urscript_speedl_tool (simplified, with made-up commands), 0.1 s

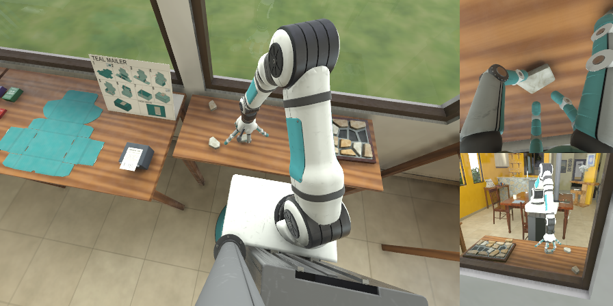R 83 847 468, 0 100 0, -21 0 98, 58, tips 0 -37 146, 113 -37 129, 22 30 146, -22 30 146, -110 -36 132. Base. Camera 894, 0 92 39, 100 0 0

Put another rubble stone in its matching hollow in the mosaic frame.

speedl(in_tool([-0.006, -0.007, 0.035, 0.00, 0.00, 0.00]), a=5)
rq_move(163)
set_thumb([0.000, 0.000, 0.000])
set_index([0.000, 0.000, 0.000])
set_middle([-0.006, -0.009, 0.000])
set_ring([0.011, -0.010, 0.000])
set_little([0.000, 0.000, 0.000])
set_base([0.000, 0.000, 0.00])
